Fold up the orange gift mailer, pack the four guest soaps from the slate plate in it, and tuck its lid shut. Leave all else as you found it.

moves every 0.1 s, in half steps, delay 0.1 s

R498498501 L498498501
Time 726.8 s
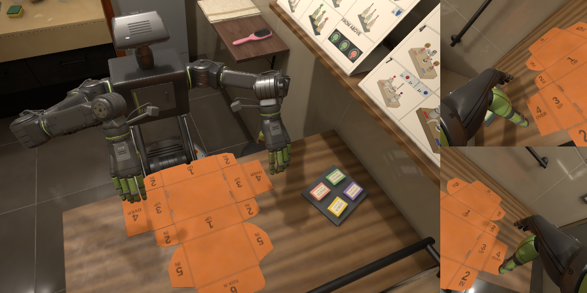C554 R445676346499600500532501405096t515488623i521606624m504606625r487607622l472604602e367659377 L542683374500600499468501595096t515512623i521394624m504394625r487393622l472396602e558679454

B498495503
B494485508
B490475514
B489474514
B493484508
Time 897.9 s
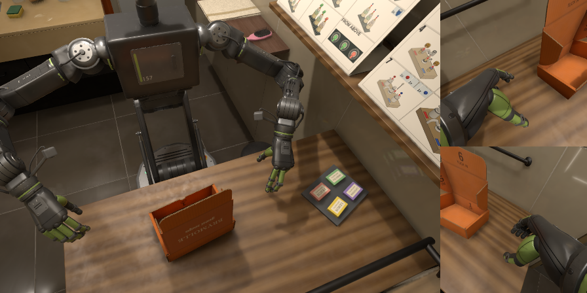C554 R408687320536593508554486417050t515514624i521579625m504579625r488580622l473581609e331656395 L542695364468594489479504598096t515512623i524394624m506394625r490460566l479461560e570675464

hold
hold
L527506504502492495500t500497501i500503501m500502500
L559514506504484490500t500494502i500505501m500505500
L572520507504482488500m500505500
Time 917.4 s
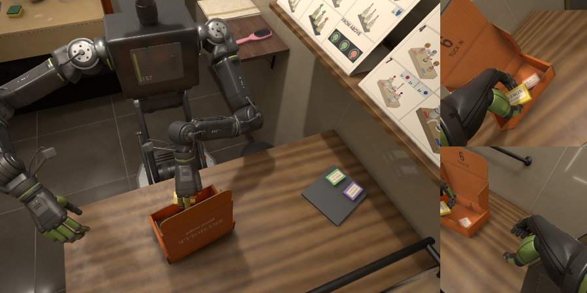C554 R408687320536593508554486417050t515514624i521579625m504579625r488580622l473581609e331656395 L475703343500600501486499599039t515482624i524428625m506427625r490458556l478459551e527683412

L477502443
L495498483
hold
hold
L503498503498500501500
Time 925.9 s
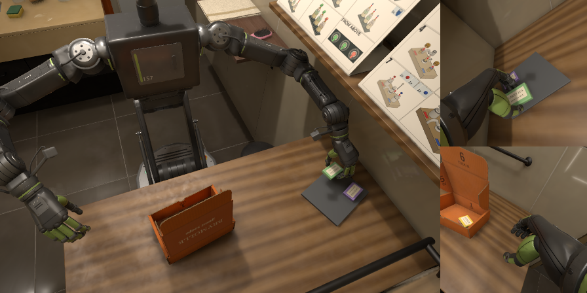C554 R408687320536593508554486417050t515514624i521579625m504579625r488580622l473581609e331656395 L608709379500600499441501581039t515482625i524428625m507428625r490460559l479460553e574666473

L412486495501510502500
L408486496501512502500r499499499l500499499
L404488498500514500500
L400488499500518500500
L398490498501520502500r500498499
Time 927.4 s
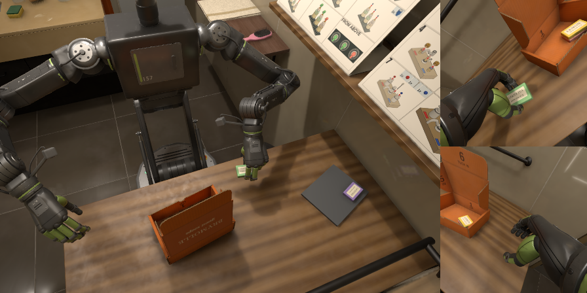C554 R408687320536593508554486417050t515514624i521579625m504579625r488580622l473581609e331656395 L526703372500600500484500599039t515482625i524428626m507428625r490457556l478458551e567679457

L405492474498504501500
L404494472
L403494468
L407494467
L416494463
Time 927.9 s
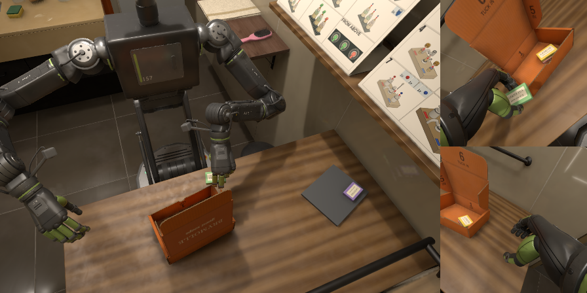C554 R408687320536593508554486417050t515514624i521579625m504579625r488580622l473581609e331656395 L500702363500600500487500599039t515482625i524428626m507428625r490457556l478458551e552686435

L434498449e442492437
L455502432
L478504414
L494506410
L503504443
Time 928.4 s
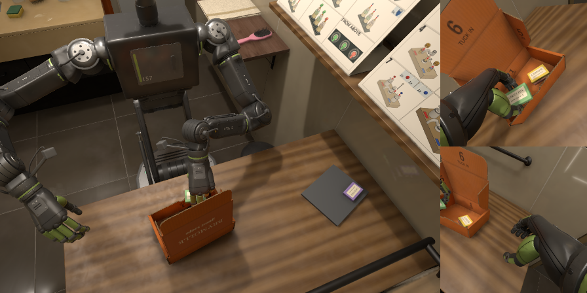C554 R408687320536593508554486417050t515514624i521579625m504579625r488580622l473581609e331656395 L486703345500600500487500599039t515482625i524428626m507428625r490457556l478458551e536684418

L503500481
hold
hold
hold
hold
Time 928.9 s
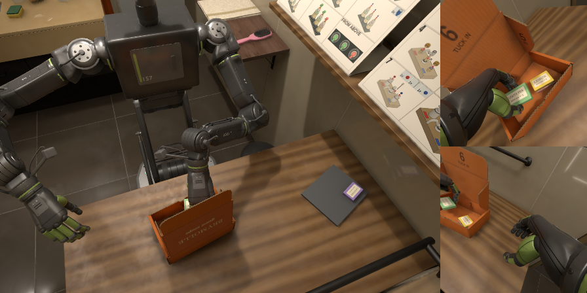C554 R408687320536593508554486417050t515514624i521579625m504579625r488580622l473581609e331656395 L486704340500600500487500599039t515482625i524428626m507428625r490457556l478458551e534683415

hold
hold
L503498503
L506498504
hold
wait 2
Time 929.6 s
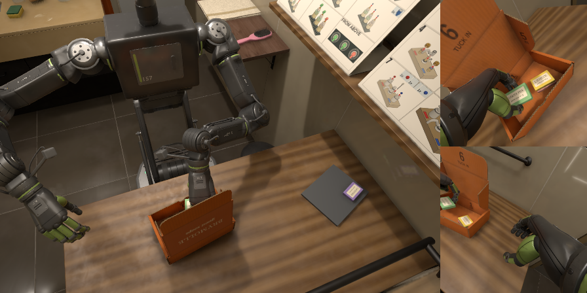C554 R408687320536593508554486417050t515514624i521579625m504579625r488580622l473581609e331656395 L487704340500600500487500599039t515482625i524428626m507428625r490457556l478458551e534683416

L501532502
L502564499
L504572500
L506558500
L504548500
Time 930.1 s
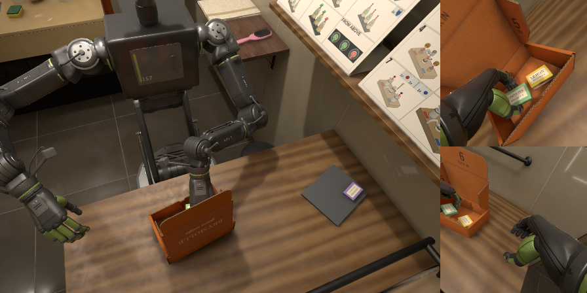C554 R408687320536593508554486417050t515514624i521579625m504579625r488580622l473581609e331656395 L487715339500600500487500599039t515482625i524428626m507428625r490457556l478458551e534687419

L502538499
L502528499e499504503
L502520499t501489498i499506499m499504499
L503508501t500496500i500502500m500501500
Lt500501500i500499500m500499500
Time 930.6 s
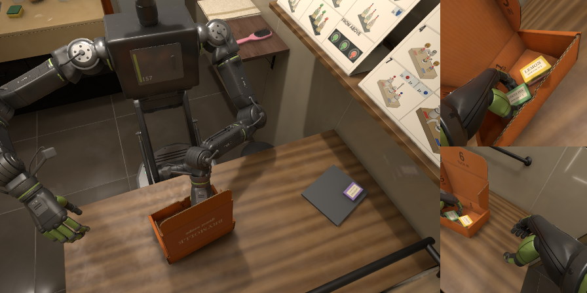C554 R408687320536593508554486417050t515514624i521579625m504579625r488580622l473581609e331656395 L488725339500600500487500599039t515482625i524428626m507428625r490457556l478458551e533690421

Lt500503500i500497500m500497500
Lt500505500i500495500m500495500
Lt500509500i500487500m500490500r500502504l500501502
Lt500506500i499487499r500501503l501502505
Lt500501500i499489499m500493500r500502507l500501504
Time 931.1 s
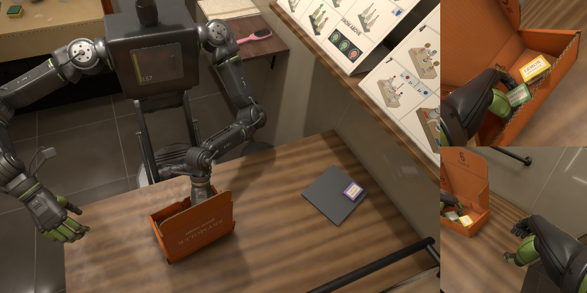C554 R408687320536593508554486417050t515514624i521579625m504579625r488580622l473581609e331656395 L488725339500600500487500599051t514489625i524422626m507422625r490458557l478459552e533690422

L501494502i499498500m500496500
L500470504i500503500m500497500r500500504l500500502
L500440506m500499500r500500502
L503414512i500503500m500502500r500500502
L505404524l500500502
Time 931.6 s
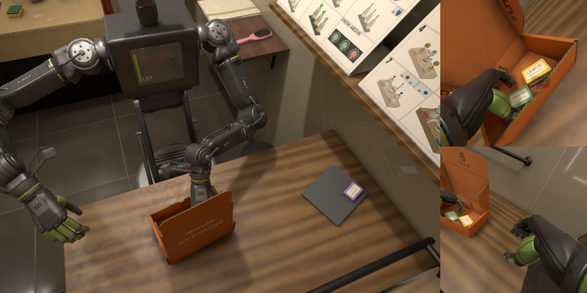C554 R408687320536593508554486417050t515514624i521579625m504579625r488580622l473581609e331656395 L488719339500600499487500599059t514490625i523416625m507415625r490459564l478460557e534689420

L504424548
L506454573r500500501
L516478588502500499500l501500501e540504534
L532488590l501501501
L558496574
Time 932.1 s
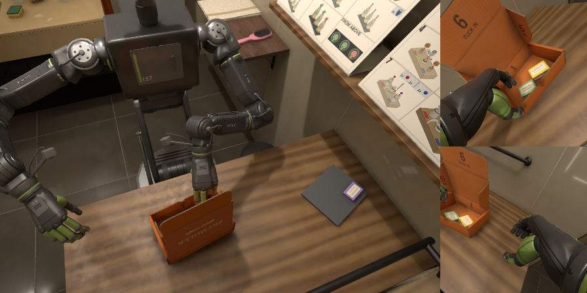C554 R408687320536593508554486417050t515514624i521579625m504579625r488580622l473581609e331656395 L489702353500600499487501599058t514490625i523417625m507417625r490460566l478460559e541686423

L582502553
L599506542
L604504538
L603502536
L600504533
